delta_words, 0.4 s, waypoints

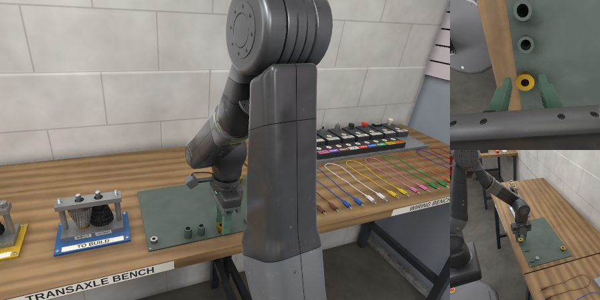R 26 537 630, 0 100 0, -34 -1 94, 40. Base. Camera 564, 3 45 89, 100 -6 0

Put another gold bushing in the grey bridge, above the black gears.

R up 1 close 40 B500500500
